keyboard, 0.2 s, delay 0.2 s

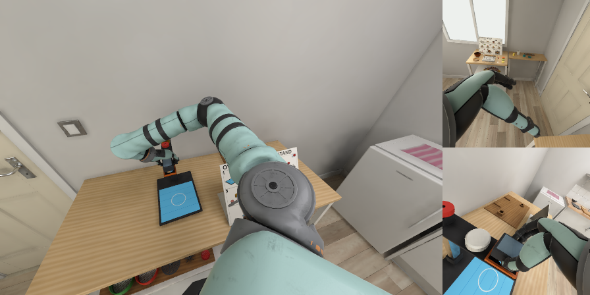R -230 440 470, -12 94 32, 94 1 35, 37, tips 12 14 104, 18 63 105, 3 64 105. L -531 120 -130, -36 65 67, 82 -13 56, 81, tips 13 10 103, 18 -89 104, 3 -89 105. Base. Head -60 37. Camera 721, 0 60 80, 100 -1 0

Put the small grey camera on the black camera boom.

R> f4 x15
